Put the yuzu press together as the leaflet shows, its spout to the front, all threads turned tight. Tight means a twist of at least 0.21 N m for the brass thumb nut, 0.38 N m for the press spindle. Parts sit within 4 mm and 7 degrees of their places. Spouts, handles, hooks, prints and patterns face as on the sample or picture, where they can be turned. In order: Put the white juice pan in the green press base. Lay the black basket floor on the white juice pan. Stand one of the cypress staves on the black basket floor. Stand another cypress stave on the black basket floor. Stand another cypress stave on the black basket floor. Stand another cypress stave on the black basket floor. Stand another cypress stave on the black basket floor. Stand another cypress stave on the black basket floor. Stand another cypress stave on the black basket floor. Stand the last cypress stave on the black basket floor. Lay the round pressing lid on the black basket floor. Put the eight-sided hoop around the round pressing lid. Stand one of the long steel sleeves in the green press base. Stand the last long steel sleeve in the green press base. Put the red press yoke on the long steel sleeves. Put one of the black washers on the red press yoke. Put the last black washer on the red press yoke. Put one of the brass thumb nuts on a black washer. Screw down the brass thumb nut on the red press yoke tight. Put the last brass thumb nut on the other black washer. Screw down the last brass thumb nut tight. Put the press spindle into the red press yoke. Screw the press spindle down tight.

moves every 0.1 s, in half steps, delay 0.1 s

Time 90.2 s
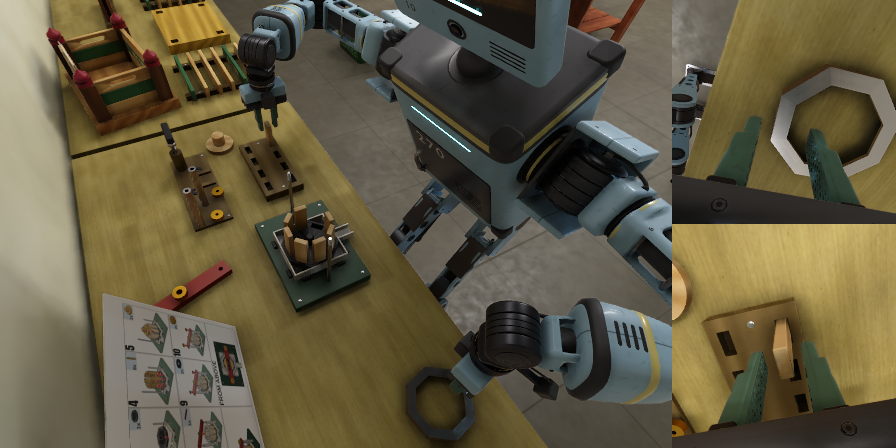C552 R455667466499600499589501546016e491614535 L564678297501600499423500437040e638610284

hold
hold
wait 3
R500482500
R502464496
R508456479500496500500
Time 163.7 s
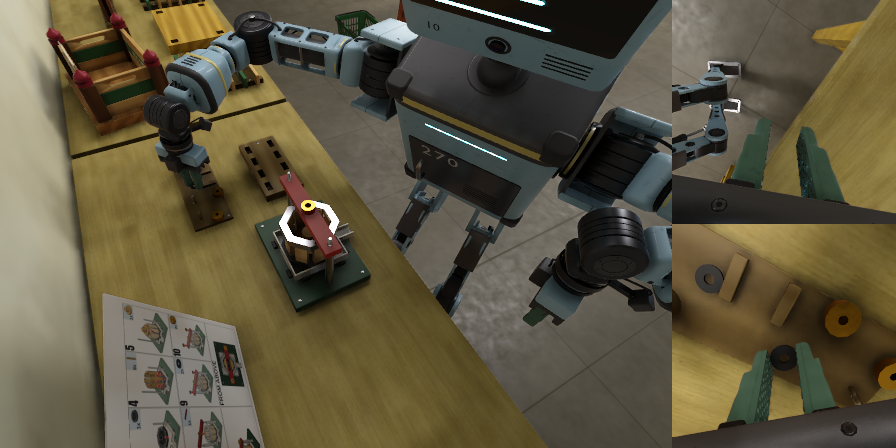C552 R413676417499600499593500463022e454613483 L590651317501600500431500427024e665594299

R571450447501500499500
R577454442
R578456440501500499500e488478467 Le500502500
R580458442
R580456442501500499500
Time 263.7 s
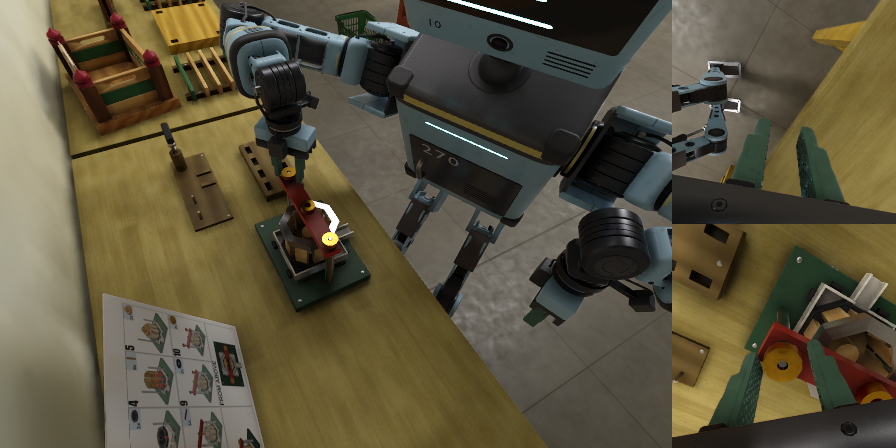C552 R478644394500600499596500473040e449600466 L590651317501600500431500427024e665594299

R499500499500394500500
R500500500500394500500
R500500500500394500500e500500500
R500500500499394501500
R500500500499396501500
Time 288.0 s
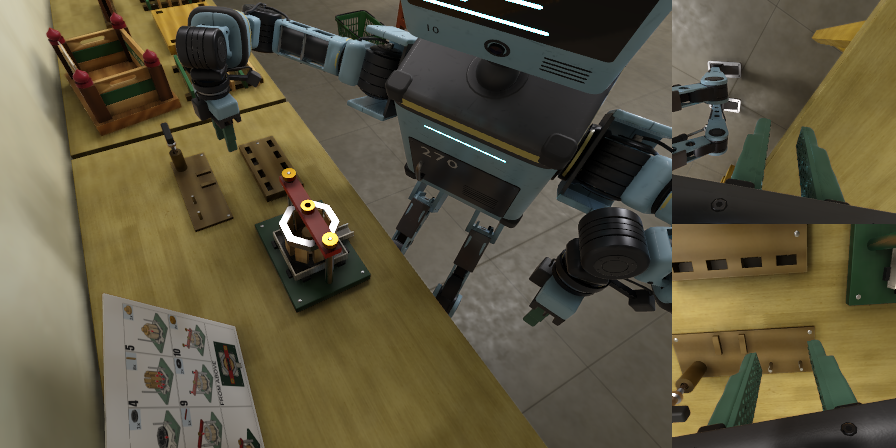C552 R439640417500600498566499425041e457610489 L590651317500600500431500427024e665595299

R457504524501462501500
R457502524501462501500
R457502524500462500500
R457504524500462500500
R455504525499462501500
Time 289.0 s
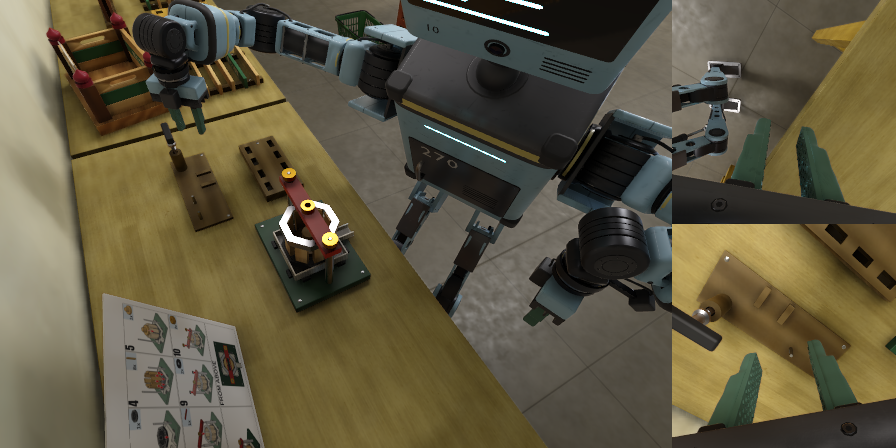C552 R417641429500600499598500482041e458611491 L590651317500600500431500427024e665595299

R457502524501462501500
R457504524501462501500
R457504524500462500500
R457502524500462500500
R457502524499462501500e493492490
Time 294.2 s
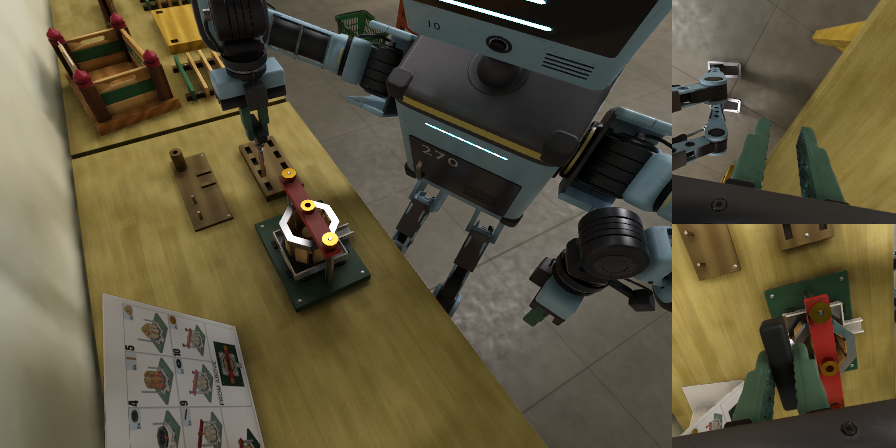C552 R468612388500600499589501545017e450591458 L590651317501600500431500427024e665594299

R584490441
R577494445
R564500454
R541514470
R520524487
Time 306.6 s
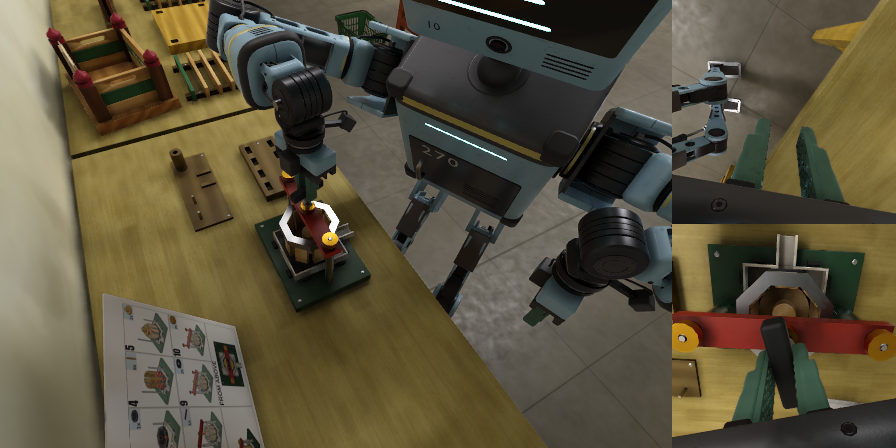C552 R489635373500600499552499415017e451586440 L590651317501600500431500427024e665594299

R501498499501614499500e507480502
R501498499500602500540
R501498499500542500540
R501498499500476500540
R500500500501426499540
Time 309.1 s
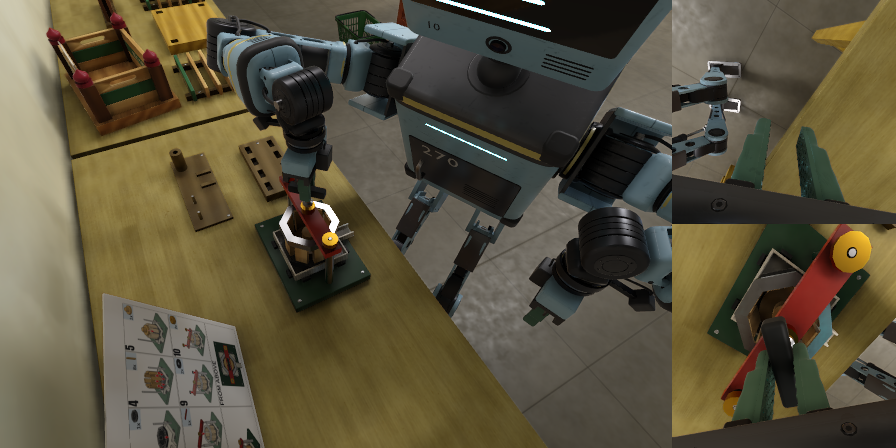C552 R489635373500600500527500596017e449596437 L590651317500600500431500427024e665594299

R501500499500550500500
R500500500500580500500e503488503
R500500500500600500500
R500500500500610500500e506480503
R500500500500612500500
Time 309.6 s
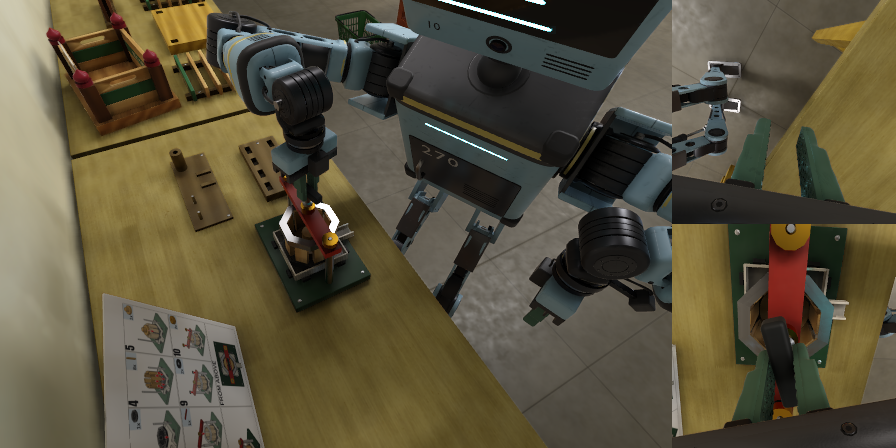C552 R489635373500600499585500553017e450593438 L590651317501600500431500427024e665594299

R500498500500614500500
R500498500500614500500e506482503
R500498500500614500500
R500498500500614500500e505480506
R500498500500612500500
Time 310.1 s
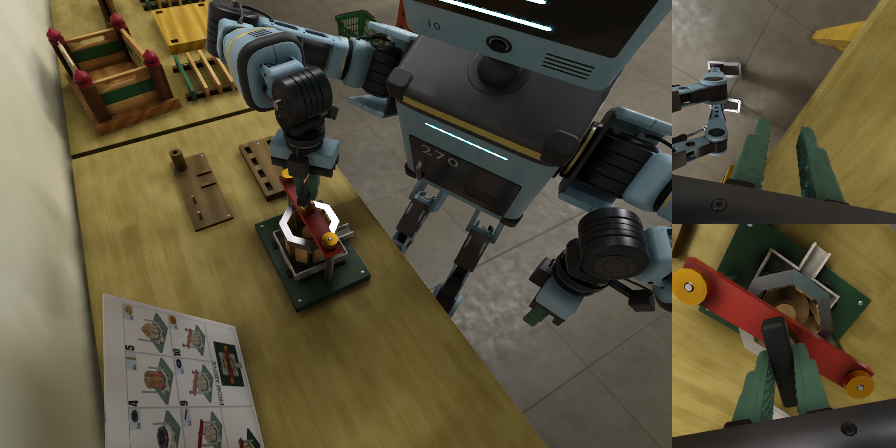C552 R489635373500600499588499452017e451588440 L590651317501600500431500427024e665594299

R501498499500612500500
R501498499500614500500e507480502
R501498499501612499500
R501498499501612499500
R501498499500602500540e507480504
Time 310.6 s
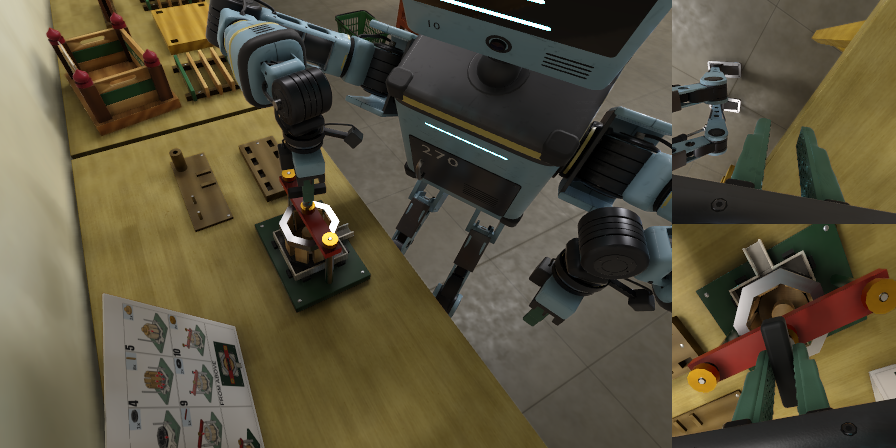C552 R489635373500600499513499401017e452585440 L590651317501600500431500427024e665594299

R501498499500544500540
R500498500501476499540
R499500501501426499540
R499500501500400500536
R500500500500390500500e496514496
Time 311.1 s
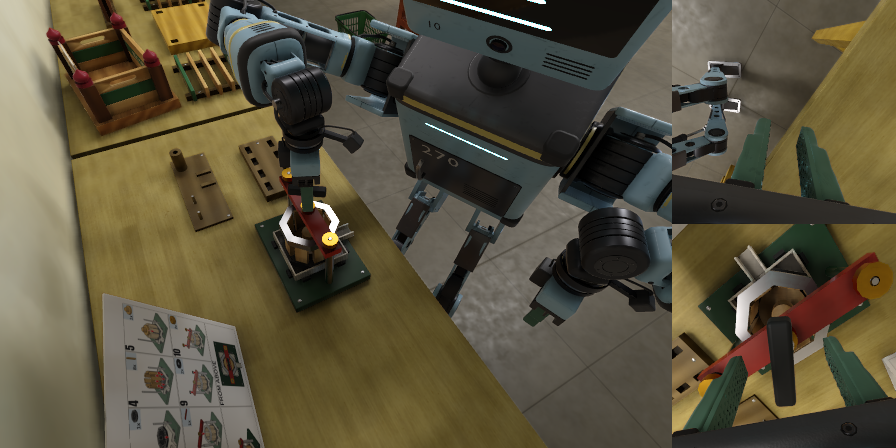C552 R489635373500600499527499404081e451586440 L590651317501600500431500427024e665594299

R500500500500388500500
R500500500500386500500
R500502500500386500500e496512496
R500502500500388500500
R501500499500388500500
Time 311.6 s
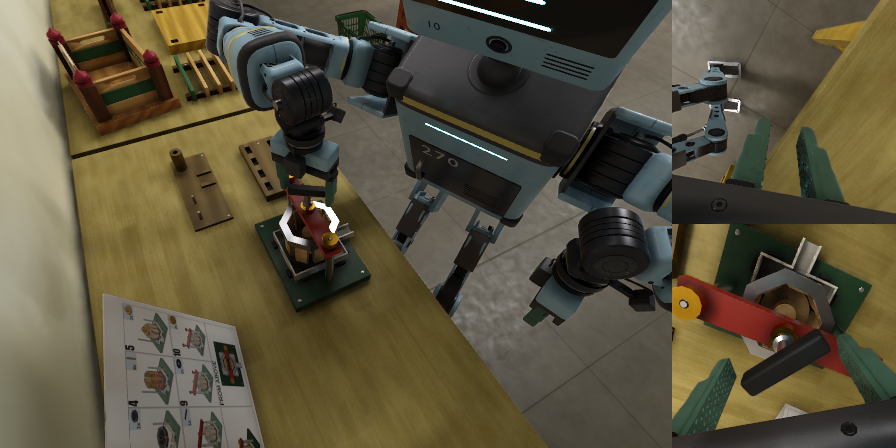C552 R489635373500600499597500475089e450589439 L590651317500600500431500427024e665594299

R500500500500388500500
R500500500500386500500e496514498
R500500500500386500500
R500500500500388500460
R500500500500388500460e497512497
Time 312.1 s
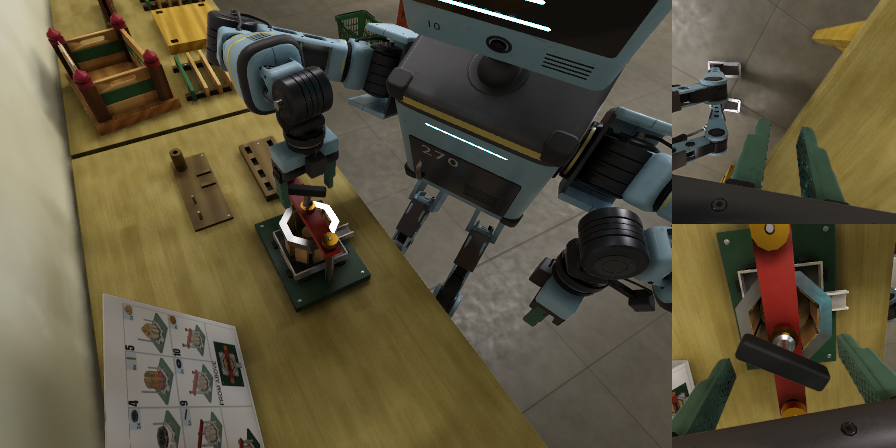C552 R489635373500600500570500571082e449594437 L590651317500600500431500427024e665594299

R500500500500394500460
R500500500500434500460
R500500500500476500460
R500500500500496500462
hold
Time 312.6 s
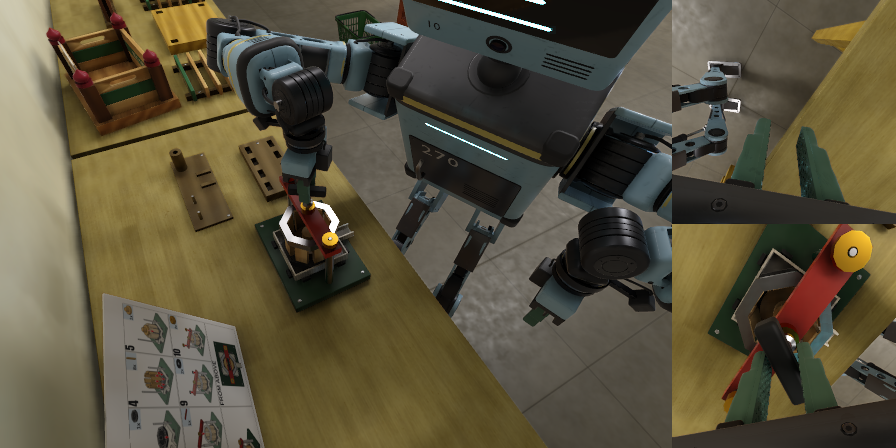C552 R489635373500600500526500596019e449596437 L590651317500600500431500427024e665594299

R499500499500504500500
R499500499500524500500
R499500499500550500500
R500500500500578500500e501486507
R500500500500602500500
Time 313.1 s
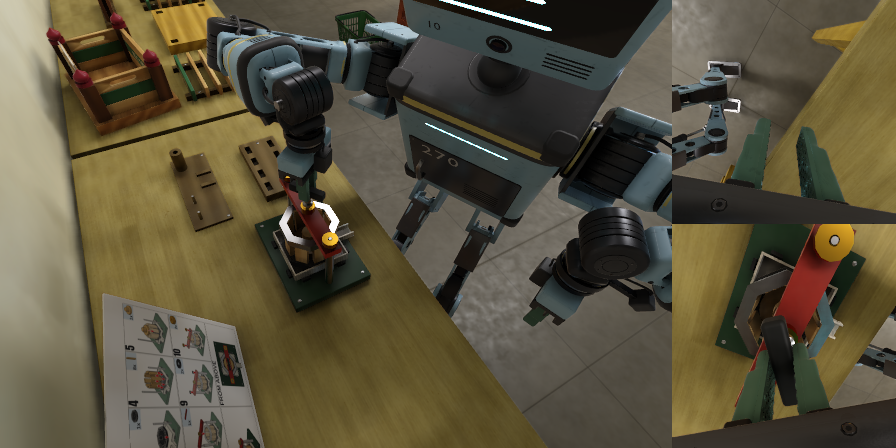C552 R489635373500600500549500587017e449595437 L590651317501600500431500427024e665594299

R500500500500612500500
R500500500500612500500e506482503
R500500500500614500500
R500498500500614500500
R500498500500612500500e504484504
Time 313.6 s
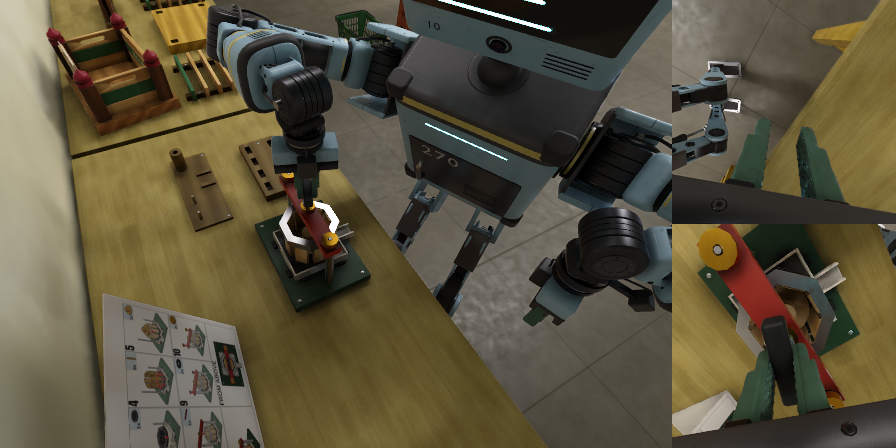C552 R489635373500600499600500492017e450591439 L590651317501600500431500427024e665594299

R500498500500612500500
R500498500500614500500e507478504
R500498500500614500500
R501498499500612500500
R501498499503612500500e507478502
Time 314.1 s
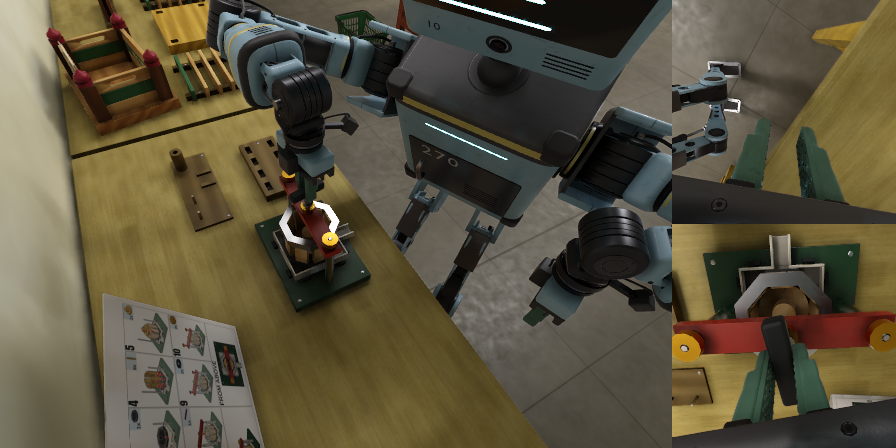C552 R489635373500600499552499415017e451587440 L590651317501600500431500427024e665594299

R501498499501612499500
R501498499500602500540
R501498499500544500540
R500498500500476500540
R499500501500426500540e499508496
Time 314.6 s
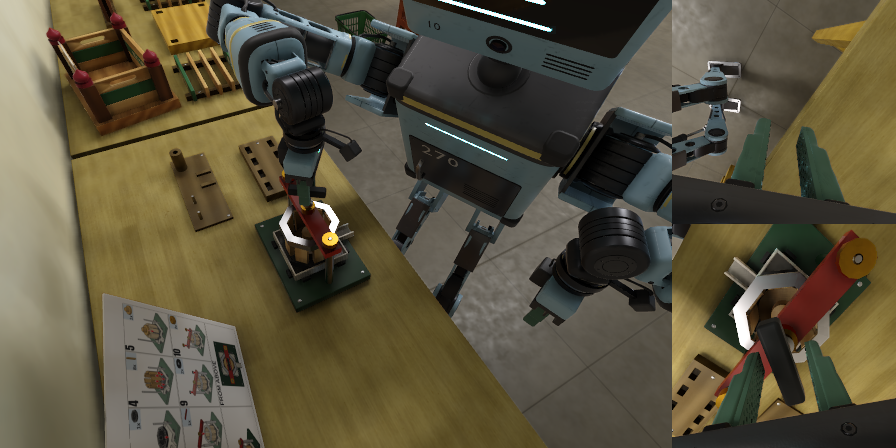C552 R489635372500600499485499401044e452583441 L590651317500600500431500427024e665594299

R499500501500400500537
R500500500500390500500
R500500500500386500500e496516493
R500500500500386500500
R501500499500388500500
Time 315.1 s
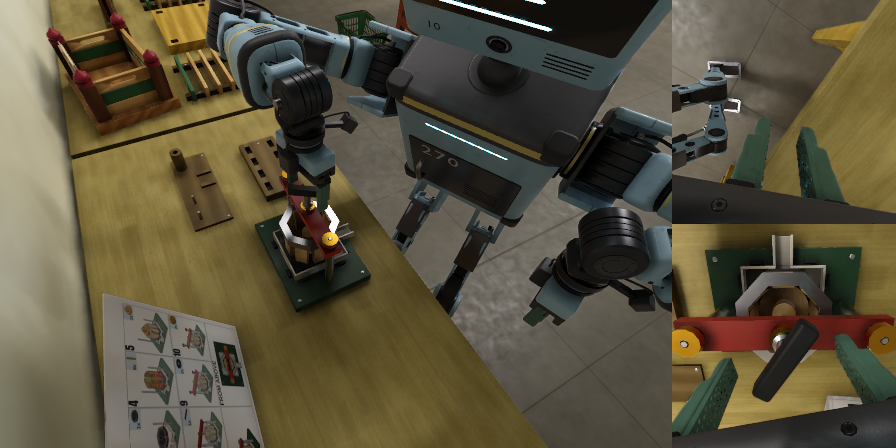C552 R489635373500600499578499438088e451588440 L590651317500600500431500427024e665594299

R500502500500388500500e497514494
R500500500500386500500
R500500500500388500500
R500500500500388500500e496516496
R500500500500386500500
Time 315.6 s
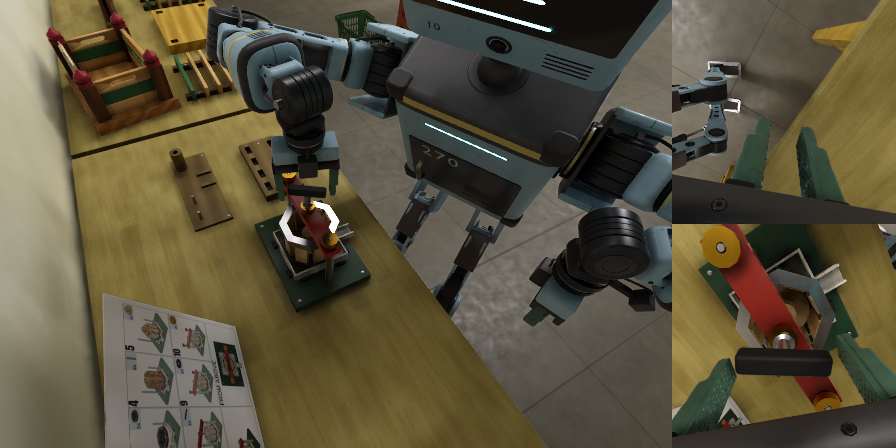C552 R489635373500600499593500537088e450592438 L590651317500600500431500427024e665594299

R500500500500386500460e497514494
R500500500500388500460
R500500500500396500460
R500502500500434500460e500504497
R500500500500476500460
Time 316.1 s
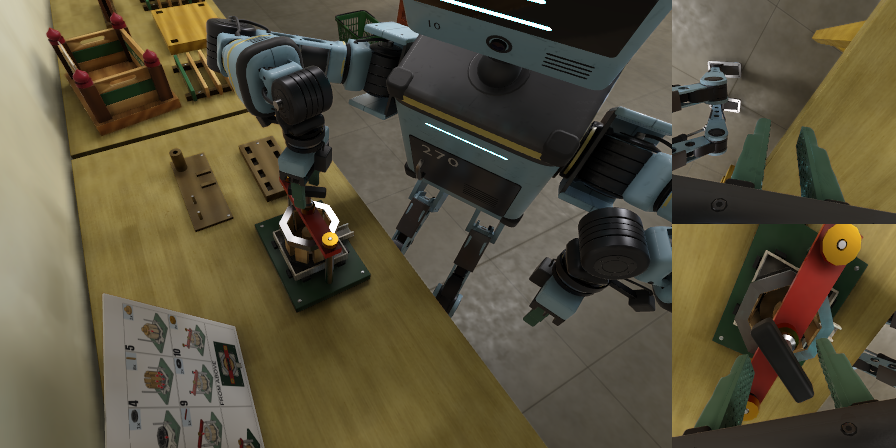C552 R489635373500600500531500595048e449596437 L590651317501600500431500427024e665594299

R500498500500496500460
R500500500
hold
hold
R501500499500524500500
R501500499500550500500
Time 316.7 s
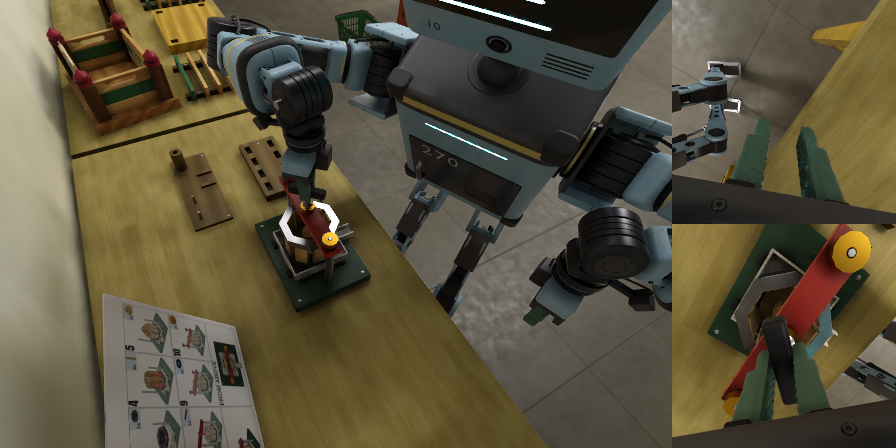C552 R489635373500600500528500596017e449595437 L590651317501600500431500427024e665594299

R501500499500578500500
R501500499500602500500e503484506
R501500499500612500500
R501500499500614500500
R501500499500614500500e504482504
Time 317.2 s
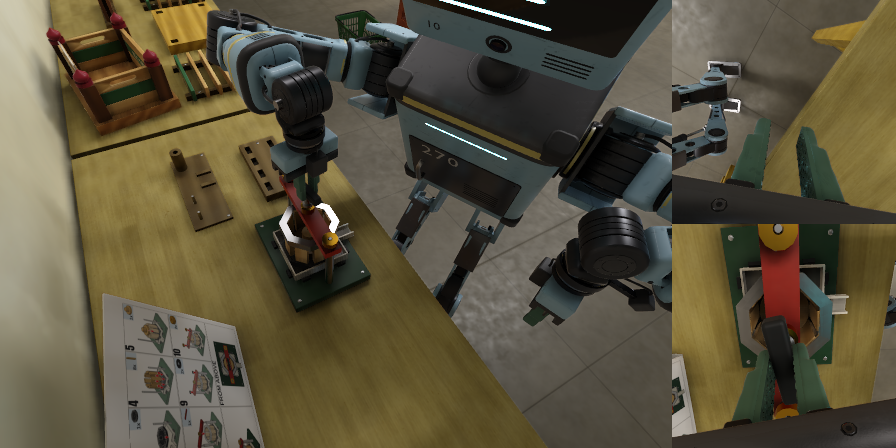C552 R489635373500600499585500553017e450593438 L590651317501600500431500427024e665594299

R501500499500614500500
R501500499500614500500
R500500500500612500500e506484503
R501500499501612499500
R501498499501612499500e507480502
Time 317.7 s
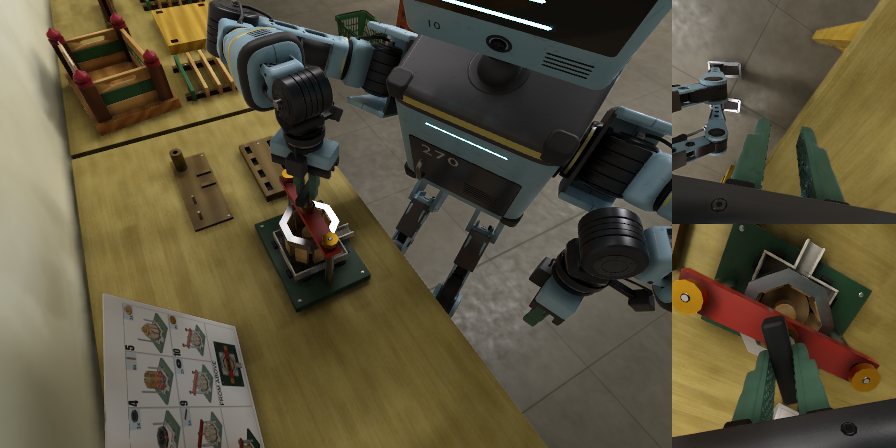C552 R489635373500600499582499443017e451588440 L590651317501600500431500427024e665594299

R501498499501612499500
R501498499501614499500
R501498499501614499500e507480504
R501498499500602500540
R501498499500544500540
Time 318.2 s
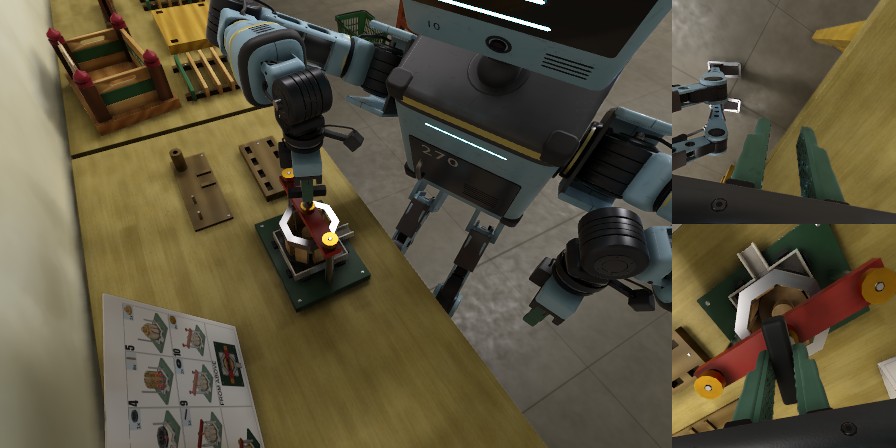C552 R489635373500600499493499400017e452583441 L590651317501600500431500427024e665594299

R500498500501476499540
R499500501501426499540
R499500501500400500538e496510498
R500502500500388500500
R500500500500386500500
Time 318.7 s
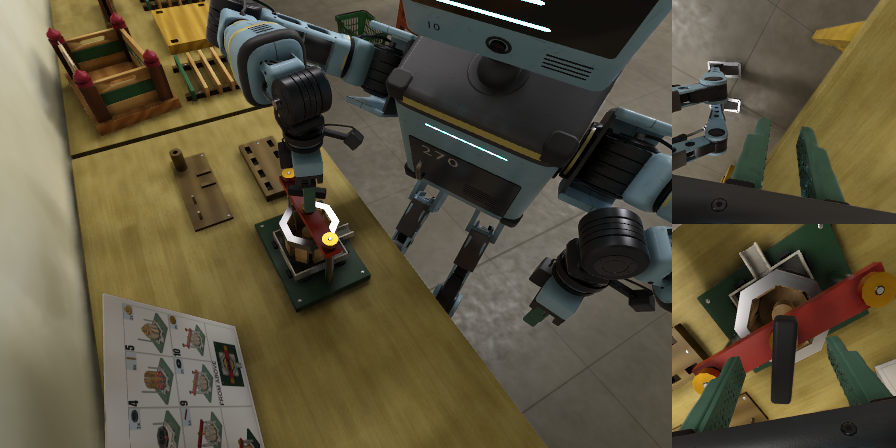C552 R489635373500600499536499407086e451586440 L590651317501600500431500427024e665594299

R500500500500388500500
R500500500500388500500e496514496
R500500500500388500500
R500500500500388500500
R500500500500386500500e497514494
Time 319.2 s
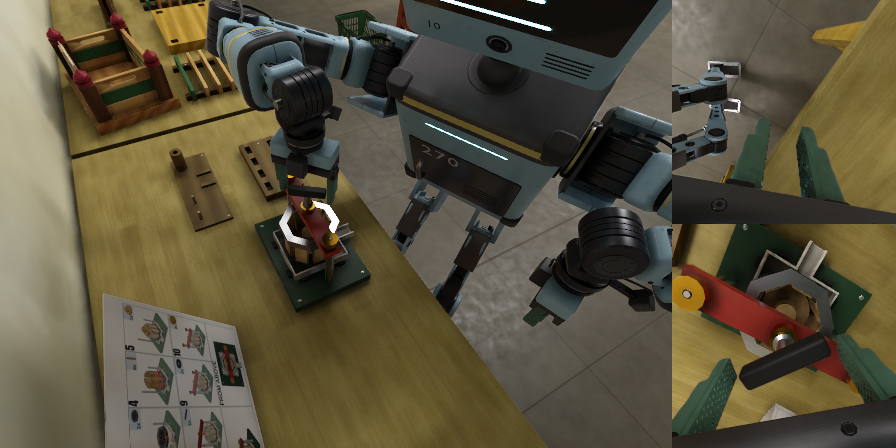C552 R489635373500600500599500485088e450591439 L590651317500600500431500427024e665594299

R500500500500386500500
R500500500500388500500
R500502500500388500460e497512497
R501500499500386500460
R500500500500394500460
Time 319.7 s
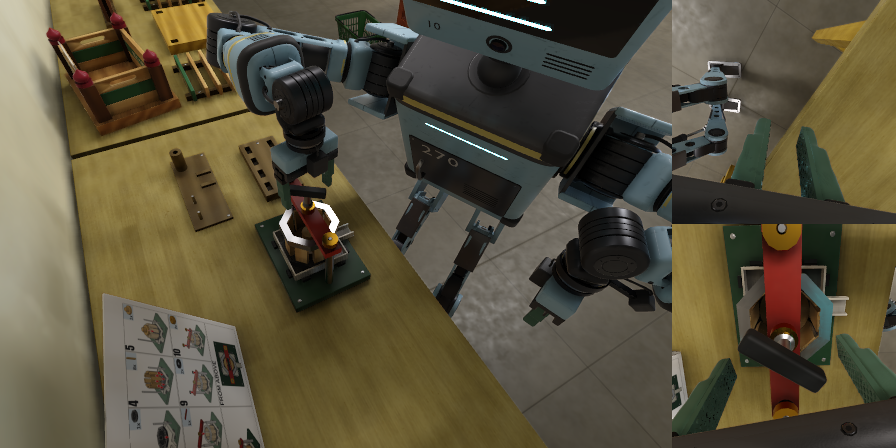C552 R489635373500600499562500578078e449594437 L590651317501600500431500427024e665594299

R500500500500434500460
R500500500500476500460
R500500500500496500460
R500500500500500500473
hold
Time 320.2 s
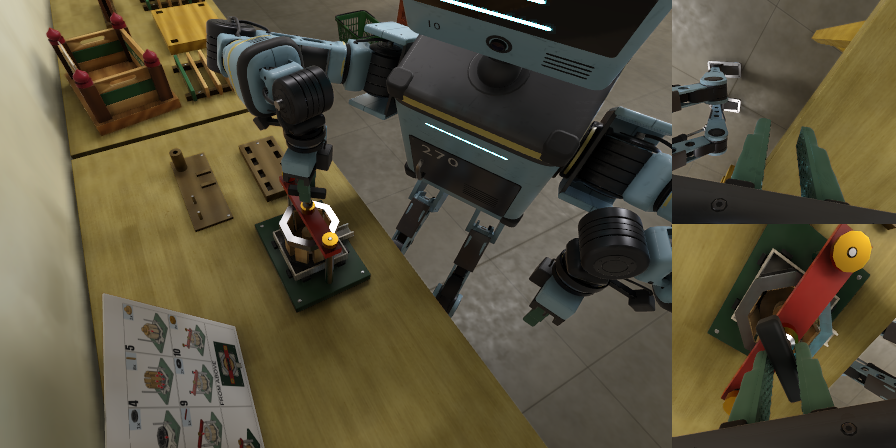C552 R489635373500600499526501596017e449596437 L590651317500600500431500427024e665594299

hold
R500500500500524500500
R500500500500552500500e503488503
R500500500500580500500
R500500500500600500500
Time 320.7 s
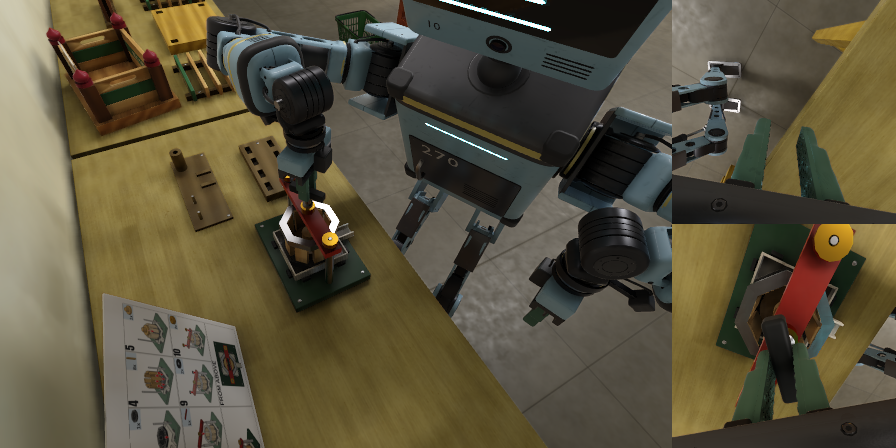C552 R489635373500600499550501587017e449595437 L590651317501600500431500427024e665594299

R500500500500610500500e504482504
R500500500500612500500
R500500500500612500500
R500500500500614500500e504484504
R500500500500614500500
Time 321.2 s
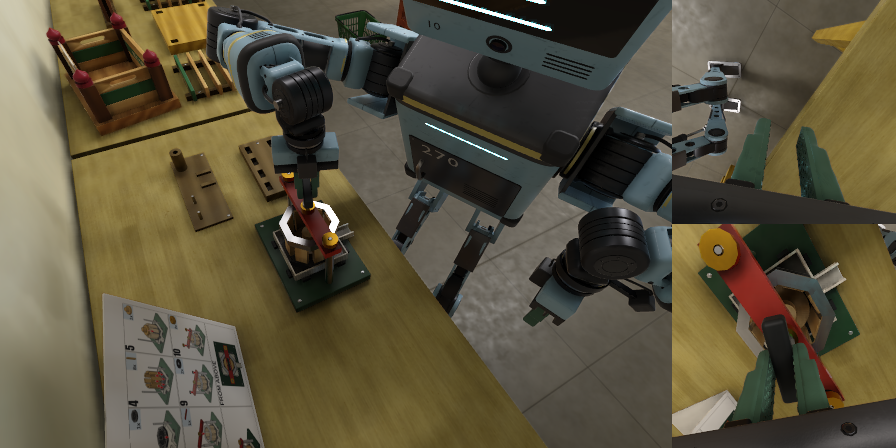C552 R489635373500600499600500492017e450590439 L590651317501600500431500427024e665594299

R500500500500614500500e505480506
R500500500500612500500
R501498499500612500500
R501498499500612500500e506482503
R501498499500614500500
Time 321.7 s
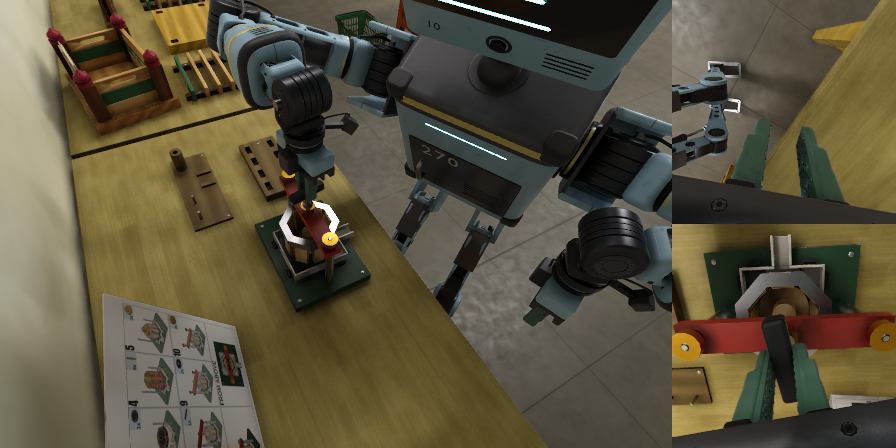C552 R489635373500600499552499415017e451587440 L590651317501600500431500427024e665594299

R501498499500614500500e507480504
R501498499500602500540
R501498499500544500540
R501498499500482500540
R500500500500456500540
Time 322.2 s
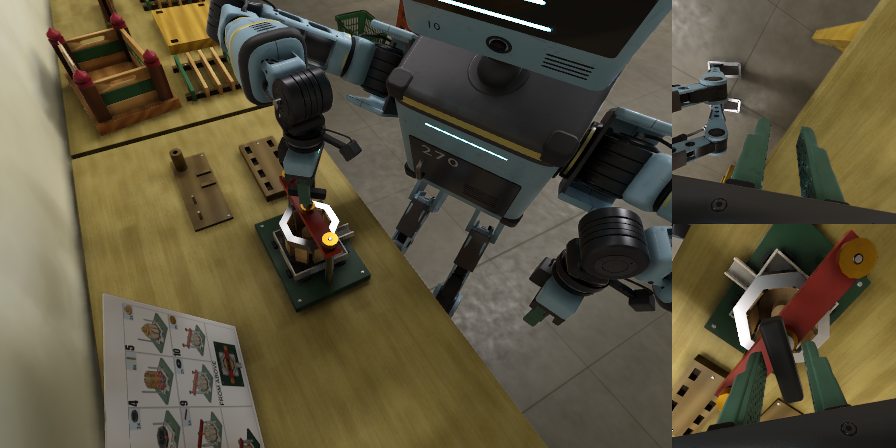C552 R489635372500600499485499401040e452583441 L590651317500600500431500427024e665594299

R499500501500458500540
R499500501500462500527e500500500
R500500500500462500500
R500500500500462500500
R500502500500458500500
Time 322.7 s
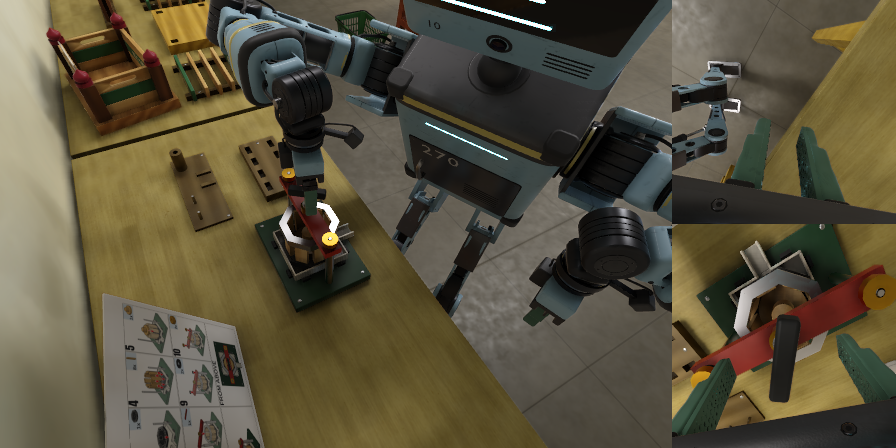C552 R489635373500600499523499403088e452585441 L590651317501600500431500427024e665594299

R500500500500432500500
R500500500500404500500e497512494
R500500500500390500500
R500500500500388500500
R500500500500388500500e497512494
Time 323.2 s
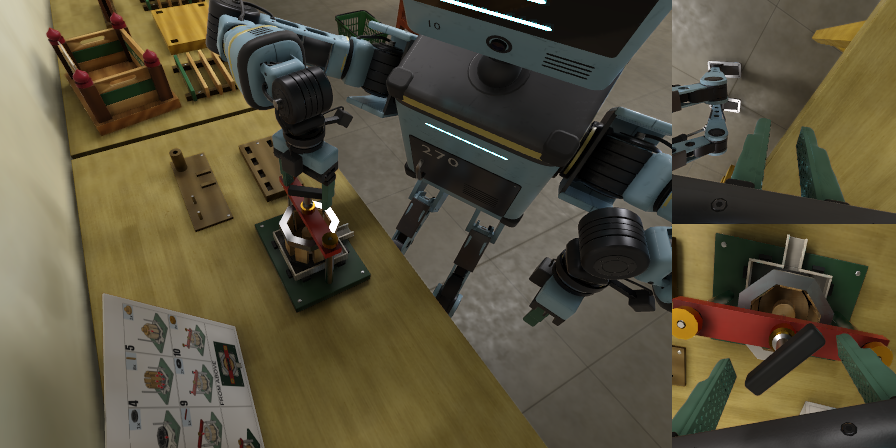C552 R489635373500600499590499456088e450589439 L590651317501600500431500427024e665594299

R500500500500388500500
R500500500500388500500
R500502500500386500500
R500500500500388500500e499512493
R500500500500388500460
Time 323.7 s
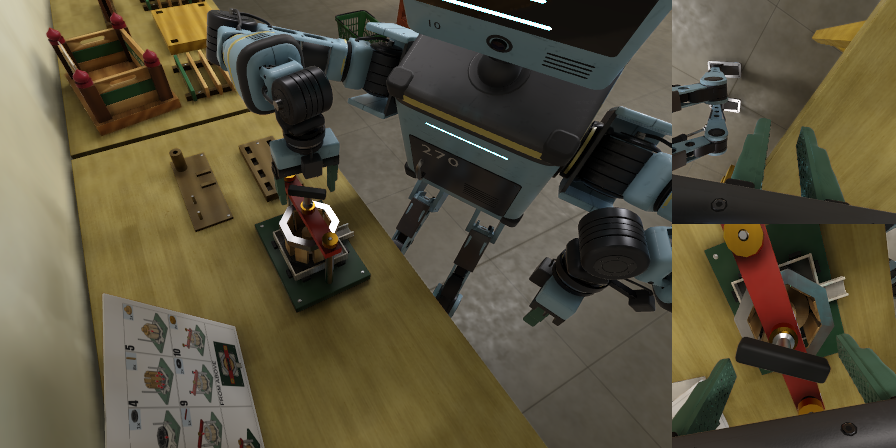C552 R489635373500600500583500555088e449593438 L590651317501600500431500427024e665594299

R500500500500386500460
R500500500500394500460e497512497
R500500500500434500460
R501500499500476500460
R500500500500496500460
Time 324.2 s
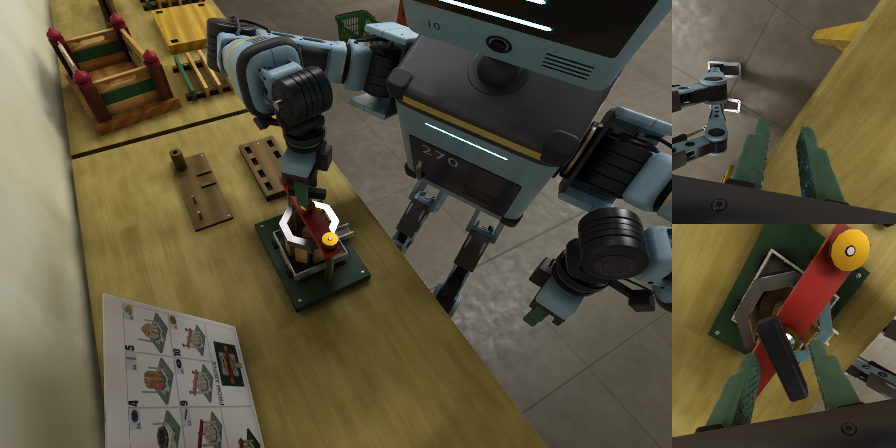C552 R489635373500600500527500596030e449596437 L590651317501600500431500427024e665594299

R500500500500500500471
hold
hold
R499500499500524500500
R499500499500550500500
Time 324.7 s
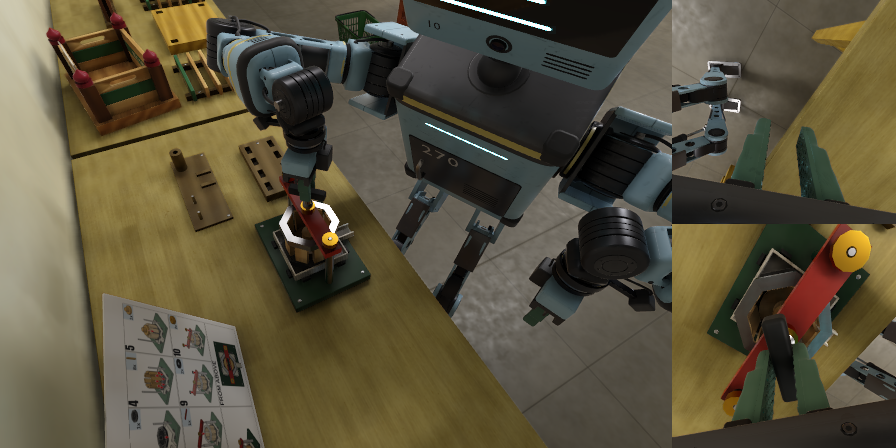C552 R489635373500600500528500596017e449596437 L590651317500600500431500427024e665594299

R499500499500580500500e503488503
R500500500500488500500
hold
hold
hold
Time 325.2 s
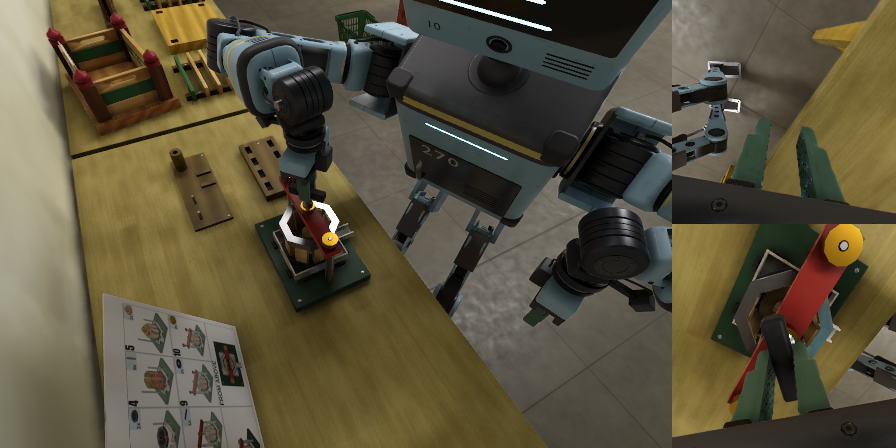C552 R489635373500600500534500594017e449596437 L590651317501600500431500427024e665594299

hold
R500500500500510500500
R500500500500514500500
R500500500500514500500
hold
hold
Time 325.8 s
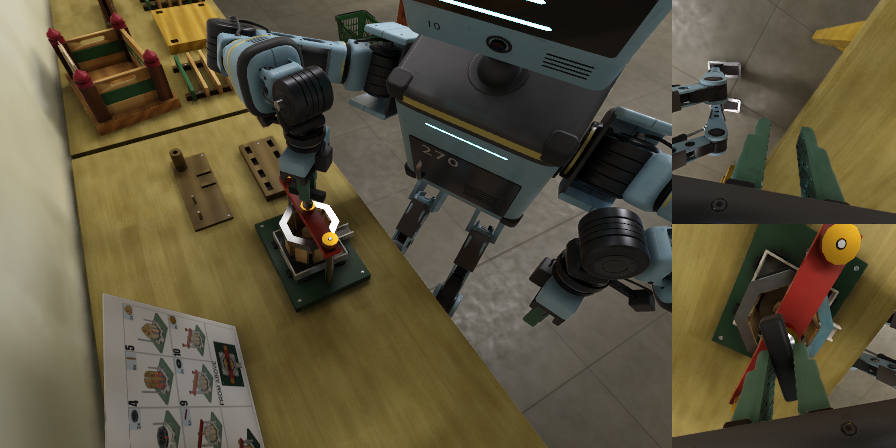C552 R489635373500600499538500593018e449596437 L590651317501600500431500427024e665594299

R500500500500508500521
hold
hold
hold
hold
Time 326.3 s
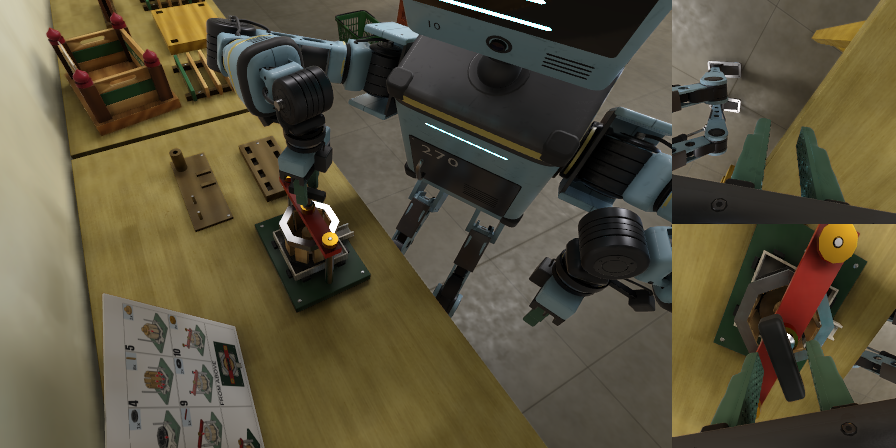C552 R489635373500600499540501592039e449596437 L590651317501600500431500427024e665594299

hold
R500482500500500500532
R499462501
R497450506
R491452517
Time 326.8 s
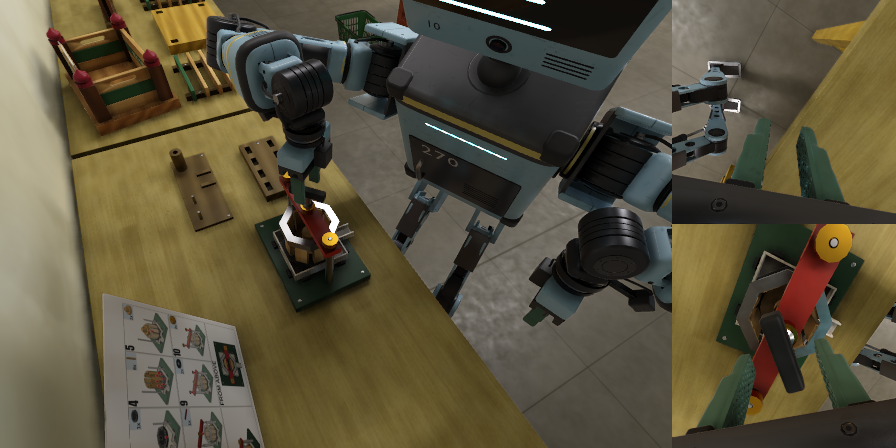C552 R489630373500600499541501591067e450593437 L590651317501600500431500427024e665594299

R477462543e498486545
R466474570
R460480586
R460482589
R460480586
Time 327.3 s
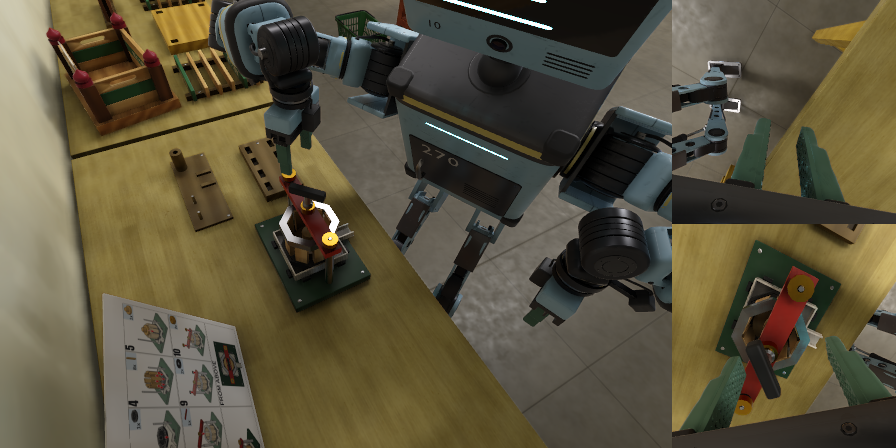C552 R482621389500600499541501591071e449594456 L590651317501600500431500427024e665594299

R462482582
R469486567
R480492546
R489496521
hold
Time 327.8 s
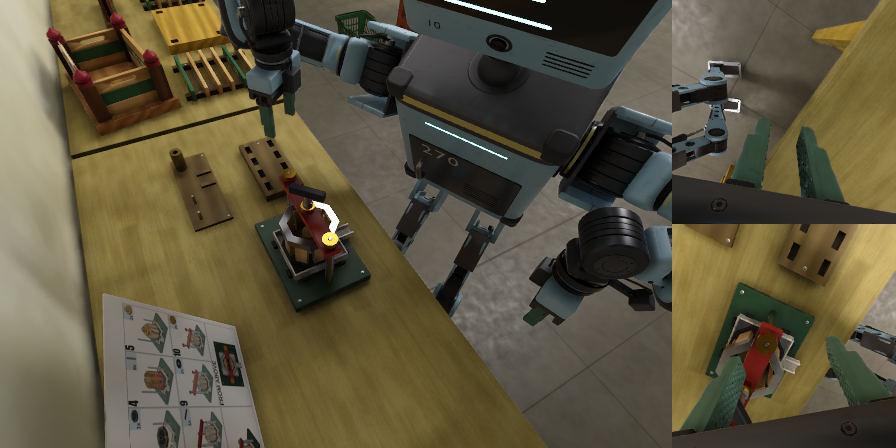C552 R474618406500600499541501591071e451598471 L590651317500600500431500427024e665594299

hold
hold
hold
hold
hold
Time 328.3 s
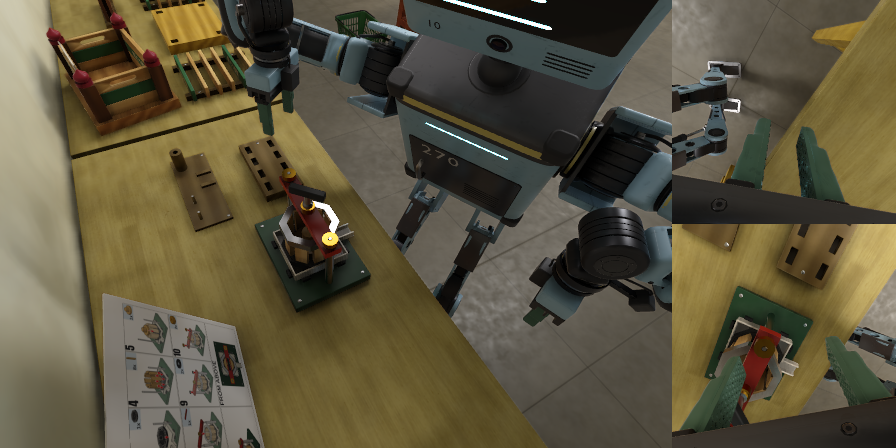C552 R474617407500600499541501591071e451598471 L590651317501600500431500427024e665594299

hold
hold
hold
hold
hold
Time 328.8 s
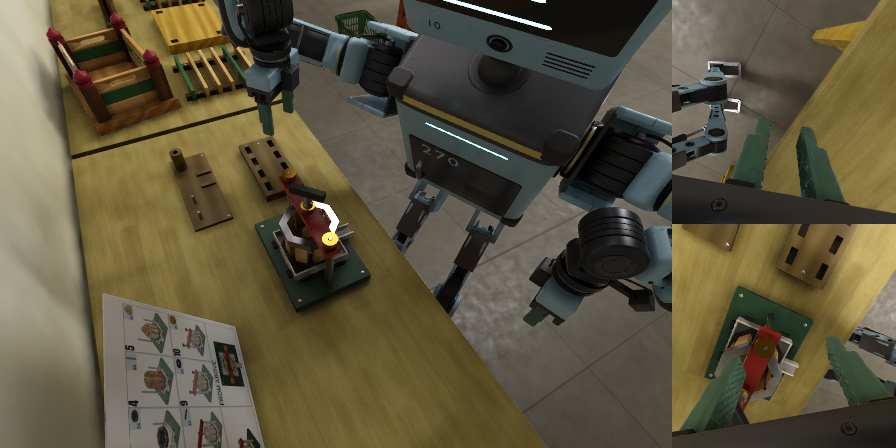C552 R474617406500600499541501591071e451598471 L590651317501600500431500427024e665594299

done
